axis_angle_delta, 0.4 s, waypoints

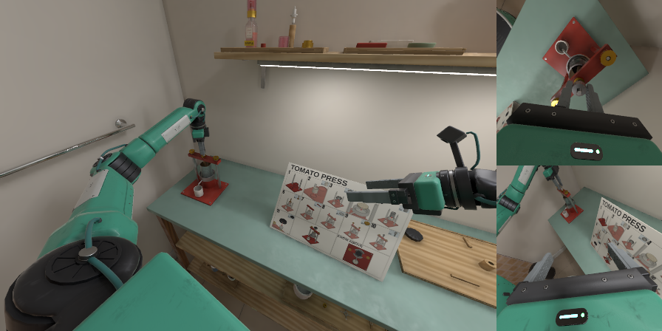R 510 -16 385, 13 81 -58, 91 -33 -25, 110. L 591 639 236, 0 0 -100, 74 68 0, 27. Base. Camera 128 51 656, 67 45 -58, 56 -83 0

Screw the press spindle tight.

right position: 0.1 0.0 0.0; rotation: 0.72 -0.69 -0.03 0.1
left position: 0.1 -0.1 0.0; rotation: 0.03 -0.05 -1.00 6.5; gripper: 1.5
base: 0.0 0.0 0.0
